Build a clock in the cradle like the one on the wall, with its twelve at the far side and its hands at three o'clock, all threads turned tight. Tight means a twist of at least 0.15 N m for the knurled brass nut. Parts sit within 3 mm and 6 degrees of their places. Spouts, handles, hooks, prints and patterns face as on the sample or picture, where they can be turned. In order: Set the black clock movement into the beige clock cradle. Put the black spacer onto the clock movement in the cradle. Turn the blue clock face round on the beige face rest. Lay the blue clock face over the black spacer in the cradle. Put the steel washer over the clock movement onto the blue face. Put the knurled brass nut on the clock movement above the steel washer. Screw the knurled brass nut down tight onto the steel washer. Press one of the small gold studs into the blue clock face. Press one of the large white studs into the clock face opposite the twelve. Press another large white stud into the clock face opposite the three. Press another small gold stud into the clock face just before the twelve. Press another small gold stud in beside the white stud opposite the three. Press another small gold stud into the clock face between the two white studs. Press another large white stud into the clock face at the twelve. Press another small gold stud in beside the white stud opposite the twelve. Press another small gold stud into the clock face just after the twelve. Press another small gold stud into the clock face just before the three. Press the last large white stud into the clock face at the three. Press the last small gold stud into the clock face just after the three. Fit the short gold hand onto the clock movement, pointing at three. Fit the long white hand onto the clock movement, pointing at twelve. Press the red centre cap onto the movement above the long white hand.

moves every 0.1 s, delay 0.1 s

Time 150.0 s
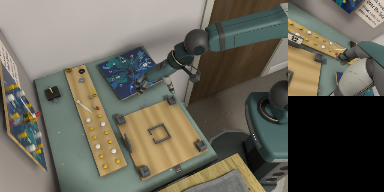C553 R510669379500600499400500498096t515488623i521606624m504606625e626601387

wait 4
Re499496500
hold
R500501500e498492500
Re498491500
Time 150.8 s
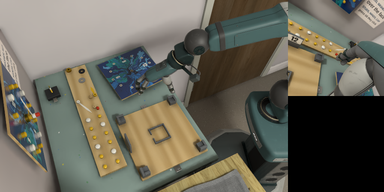C553 R510669379500600499400500498096t515488623i521606624m504606625e626600387

Re498490500
Re498491500
Re497490500
Re497488500
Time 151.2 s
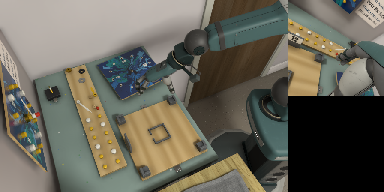C553 R510669379500600499400500498096t515488623i521606624m504606625e625596387

Re496487500
Re496486500
Re495486500
Re495485500
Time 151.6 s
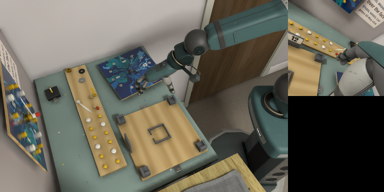C553 R510669379500600499400500498096t515488623i521606624m504606625e623590387

Re494484500
Re493483500
R500501500e493483500
Re492482500
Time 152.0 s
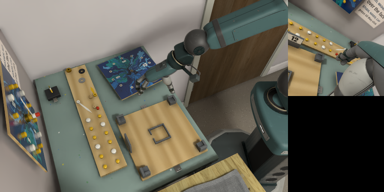C553 R510669379500600499400500498096t515488623i521606624m504606625e621583387

Re491481500
Re491481500
Re490482500
Re490482500
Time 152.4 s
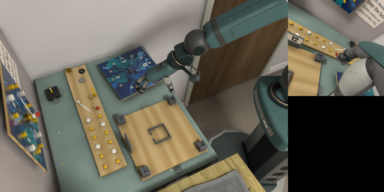C553 R510669379500600499400500498096t515488623i521606624m504606625e617576387

Re490482500
Re489483500
Re489483500
Re488483500
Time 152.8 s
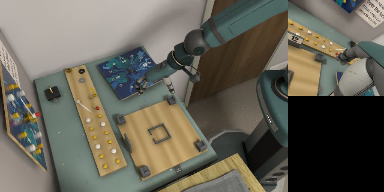C553 R510669379500600499400500498096t515488623i521606624m504606625e612568387

Re488483500
Re487484500
Re487484500
Re487484500
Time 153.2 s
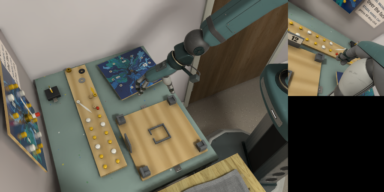C553 R510669379500600499400500498096t515488623i521606624m504606625e607561386

Re487485500
Re486486500
Re486486500
Re486486500
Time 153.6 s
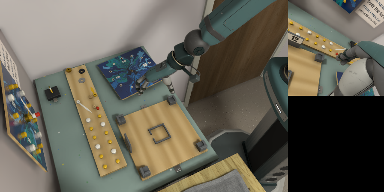C553 R510669379500600499400500498096t515488623i521606624m504606625e601554386

Re486487500
Re486487500
Re485488500
Re485488500
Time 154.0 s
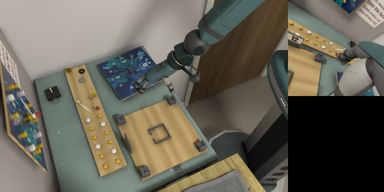C553 R510669379500600499400500498096t515488623i521606624m504606625e595549386

Re485488500
Re485489500
Re485490500
Re486490500
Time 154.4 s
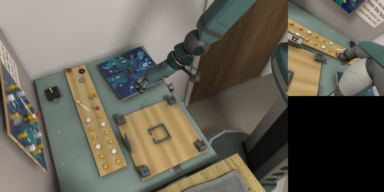C553 R510669379500600499400500498096t515488623i521606624m504606625e588544386

R500499500e486490500
Re485491500
Re485491500
Re485492500
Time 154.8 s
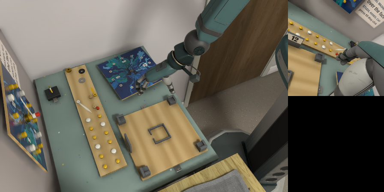C553 R510669379500600499400500498096t515488623i521606624m504606625e582540385

Re486493500
Re488494500
Re490495500
Re492496500
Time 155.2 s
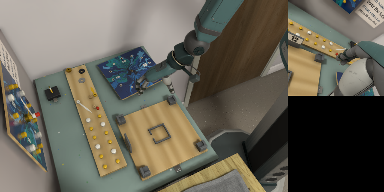C553 R510669379500600499400500498096t515488623i521606624m504606625e576537385

Re493496500
Re493496500
R500499500e494496500
Re494497500
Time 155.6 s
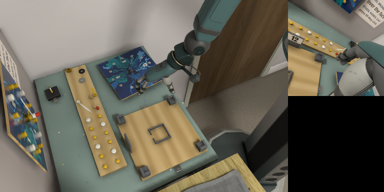C553 R510669379500600499400500498096t515488623i521606624m504606625e572535385

R500499500
Re496498500
hold
Re497498500
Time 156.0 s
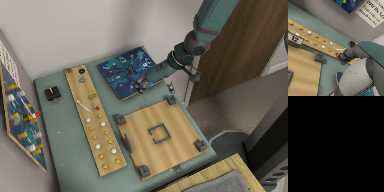C553 R510669379500600499400500498096t515488623i521606624m504606625e570534385

hold
hold
hold
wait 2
Ri498500500m500487500
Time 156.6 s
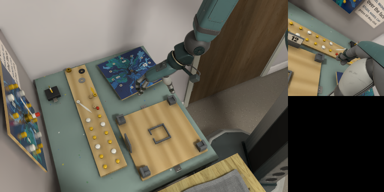C553 R510669379500600499400500498096t515488623i521606624m504606625e569534385

Ri496500500m500461491
Ri495500500m501444468
Rm502454454
Ri498500500m502478460
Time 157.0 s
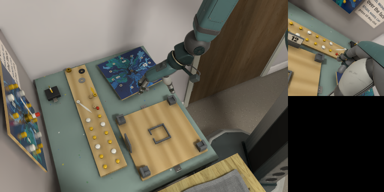C553 R510669379500600499400500498083t515488623i518606624m504566614e569534385

hold
hold
hold
B499500498
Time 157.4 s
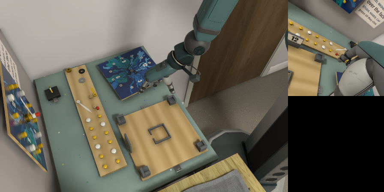C553 R510669379500600499400500498072t515488623i516605624m506544575e569534385

B497500492
B493500481
R501499501 B489500468
R501499502 B485501457
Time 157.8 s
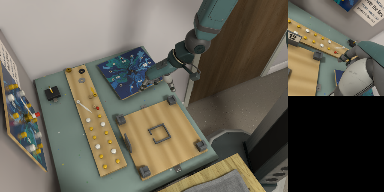C553 R511669382500600499400500500072t515488623i516606624m506544575e571534387

B481501447
B478501440
B476501434
B474502428
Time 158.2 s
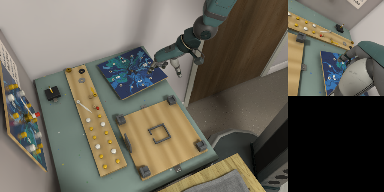C553 R520669404500600499401500516072t515488623i516606624m506544575e579534399

R500500501 B473502423
B472502422
B472502423
B472502424
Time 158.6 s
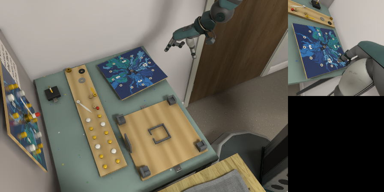C553 R539669432500600499407500538072t515488623i516606624m506544575e595534414

B474502427
B475502432
B478502440
B481501448
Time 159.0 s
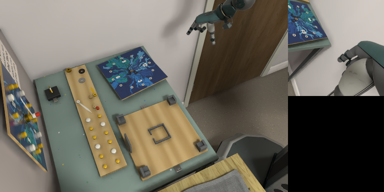C553 R563669455500600499418500557072t515488623i516606624m506544575e614534425

B484501457
R500500500 B488501466
R500500500 B492501477
R499500500 B496501489
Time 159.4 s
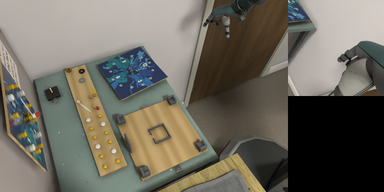C553 R580669465499600499426500568072t515488623i516606624m506544575e626534429

B502501500
R499500499 B511501509
B521501516
B531501522
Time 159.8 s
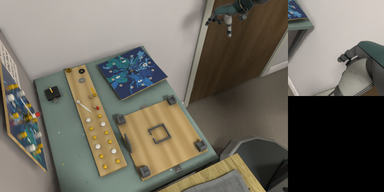C553 R580669466499600499427500568072t515488623i516606624m506544575e626534429

B540501528
B548502535
B554502542
B559503547
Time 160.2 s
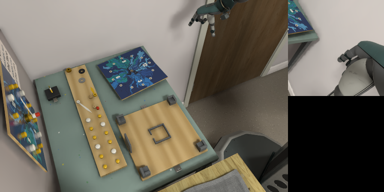C553 R559669466499600499421500561072t515488623i516606624m506544575e609534434

B564503551
R499500499 B567503553
B569504554
B568504556
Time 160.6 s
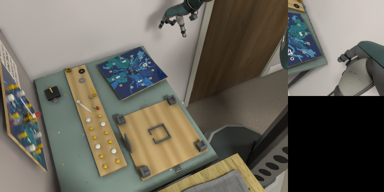C553 R525669463500600499412500548072t515488623i516606624m506544575e579534439

B567504553
B564503551
B560503548
B555503544
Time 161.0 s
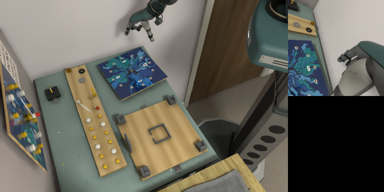C553 R490669453500600499406500533072t515488623i516606624m506544575e547534438

B548502538
B539502529
R502499500 B531501523
B522501515
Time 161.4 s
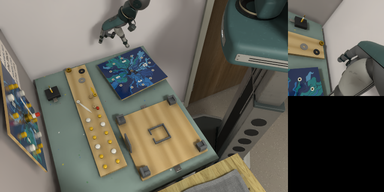C553 R465669442500600499402501521072t515488623i516606624m506544575e524534434

R501499501 B512501507
hold
hold
hold
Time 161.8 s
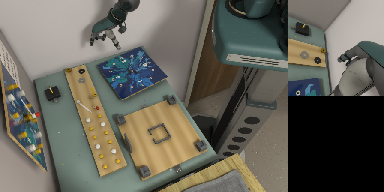C553 R458669440500600499402500518072t515488623i516606624m506544575e517534434

hold
hold
hold
hold
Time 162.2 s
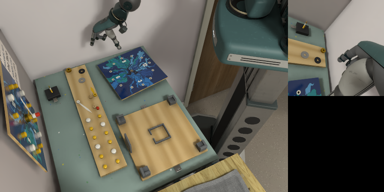C553 R458669439500600499402500518072t515488623i516606624m506544575e518534433

hold
hold
R490497495501497500500t500504501i500496501
R479496490502494500500t500511501i500489501
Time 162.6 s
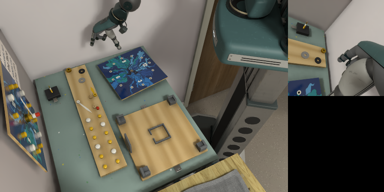C553 R459669439500600499402500518072t515488623i516606624m506544575e518534433

R468501484503491500500t500514501i500487501
R460508481504490500500t500507501i500495501
R456513479504489500500t500513501i500487501m500500498
R456517479504490500500t500504500i500496500m500499500
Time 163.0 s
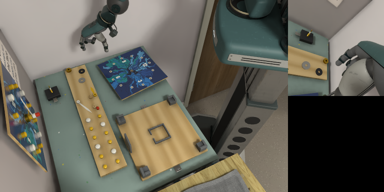C553 R446670433500600503400500506053t515500625i516593625m506544574e514538429

R456519478503490501500t500514500i500487500m500500499
R457521478503491501500t500498499i500503499m500500501
R458523479503491501500
R459525479504491501500
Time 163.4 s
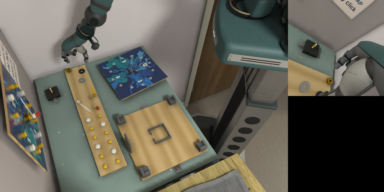C553 R427678424499600509400500491038t515510625i516583626m506544574e506552424

R460526480503492501500
R461527480503492501500
R462529482503492502500
R465530483503493502500
